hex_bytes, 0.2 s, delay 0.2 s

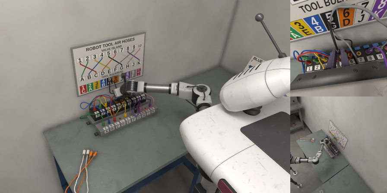R -125 862 1184, -44 65 62, 81 -1 59, 14. Base. Camera 1025, 3 60 80, 100 -6 0

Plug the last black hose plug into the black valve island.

7DD80081F800800800FF7800800800
